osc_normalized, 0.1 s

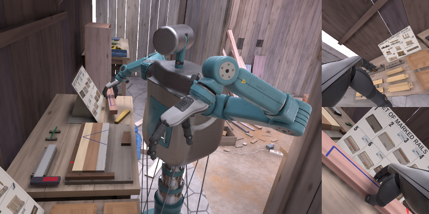R 66 -714 88, -1 0 -100, 95 -31 0, 44, tips 15 18 125, 21 76 125, 4 77 125. L 387 435 445, 0 0 -100, -100 0 0, 96, tips 15 12 123, 21 -106 124, 4 -106 125. Base. Camera 726 848 788, -53 -74 -41, -83 54 9

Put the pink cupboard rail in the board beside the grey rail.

[-0.075, 0.039, 0.061, 0.001, -0.005, 0.154, 0.40, 0.000, -0.006, 0.003, -0.002, 0.007, 0.003, 0.000, 0.000, 0.000, 0.000, 0.000, 0.000, 0.000, 0.000, 0.000, -1.00, 0.000, 0.000, 0.000, 0.000, 0.000, 0.000, 0.000, 0.000, 0.000, 0.000, 0.000, 0.000]
